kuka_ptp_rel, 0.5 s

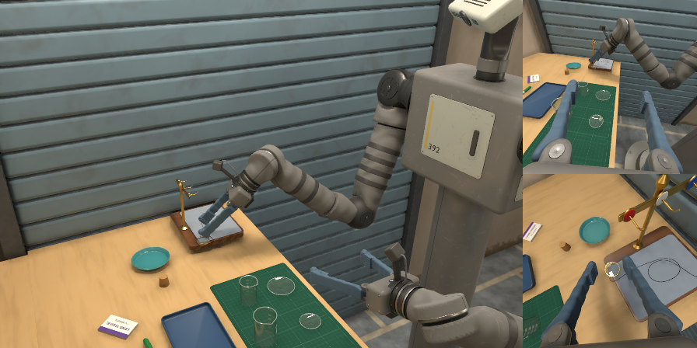R joints 18 -6 14 113 132 104 -30, 605 -362 883, 63 -27 -73, -39 -92 0, 52. L joints 21 36 -21 107 -94 77 -87, 480 68 980, 6 -97 -22, -100 -4 -7, 124. Camera 1010 657 1581, -45 -78 -44, -87 50 0

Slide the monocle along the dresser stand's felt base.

R: PTP_REL {A1 -0.23, A2 0.08, A3 0.37, A4 -1.34, A5 1.10, A6 -1.90, A7 0.25}
